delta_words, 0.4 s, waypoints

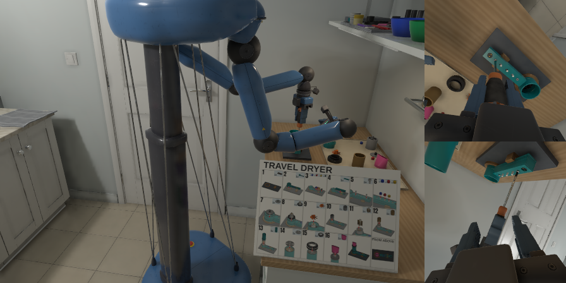R 483 526 1303, -19 34 92, -77 52 -36, 56. L 435 529 1404, 0 100 0, -37 0 93, 31. Base. Camera 1547, 0 42 91, 100 0 0

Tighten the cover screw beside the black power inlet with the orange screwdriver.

R right 0 L up 4 ccw 5 close 31 B500500500
